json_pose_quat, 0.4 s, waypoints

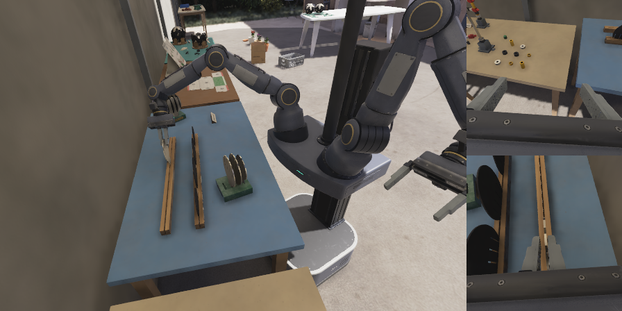R 605 -342 135, 23 63 -74, 94 -35 0, 10. L 191 429 247, 88 -6 -47, -13 -98 -13, 110. Base. Camera 717 562 694, -35 -71 -61, -87 49 -7
{"right": {"position": [0.605, -0.342, 0.135], "rotation": [0.208, -0.766, -0.531, -0.297], "gripper": 0.010}, "left": {"position": [0.191, 0.429, 0.247], "rotation": [0.021, -0.854, 0.089, -0.512], "gripper": 0.110}, "base": [0.000, 0.000, 0.000]}

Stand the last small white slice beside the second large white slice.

{"right": {"position": [0.605, -0.343, 0.141], "rotation": [0.208, -0.766, -0.531, -0.296], "gripper": 0.000}}
